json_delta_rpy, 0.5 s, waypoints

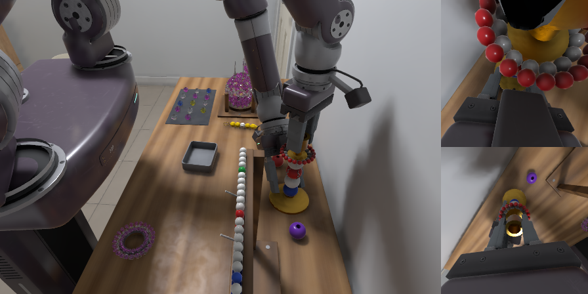R 477 -9 173, 0 0 -100, -74 -68 0, 31. L 474 8 30, 15 -66 -73, -97 -23 1, 52. Base. Camera 314 -434 501, 1 78 -62, 100 -3 -2

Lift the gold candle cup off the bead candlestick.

{"right": {"position": {"x": 0.1, "y": 0.3, "z": -0.5}, "rotation": {"roll": -0.1, "pitch": 0.2, "yaw": -33.3}, "grip": 0.45}, "left": {"position": {"x": -1.0, "y": -0.4, "z": -4.7}, "rotation": {"roll": 0.3, "pitch": 0.1, "yaw": -0.1}}, "base": {"forward": -0.2, "left": -0.1, "turn_left": 0.0}}
